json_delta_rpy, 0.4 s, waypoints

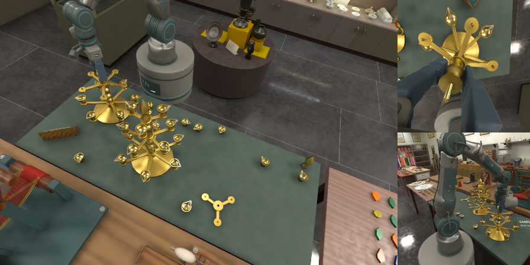R 433 -28 227, 0 1 -100, -33 -94 -1, 35. Base. Camera 874 710 878, -53 -26 -81, -54 84 9

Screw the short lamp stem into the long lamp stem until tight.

{"arm": {"position": {"x": -2.7, "y": 1.2, "z": -0.1}, "rotation": {"roll": 0.0, "pitch": 0.1, "yaw": -9.2}, "grip": 0.28}}
